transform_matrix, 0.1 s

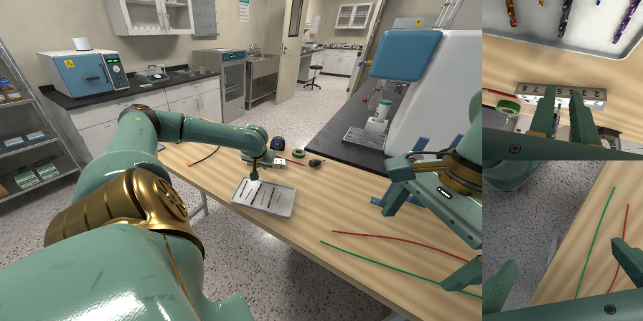R 447 97 228, 0 0 -100, 43 90 0, 110. L 466 556 68, 44 36 -82, -63 78 1, 18. Camera 123 78 502, 38 72 -57, 88 -47 0
right matrix: -0.905 0.426 -0.002 0.447 0.426 0.905 0.000 0.097 0.001 -0.001 -1.000 0.228; gripper: 0.110
left matrix: -0.642 -0.626 0.442 0.466 -0.510 0.780 0.363 0.556 -0.572 0.008 -0.820 0.068; gripper: 0.018

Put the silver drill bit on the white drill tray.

left matrix: -0.557 -0.627 0.545 0.475 -0.445 0.779 0.442 0.568 -0.701 0.004 -0.713 0.069
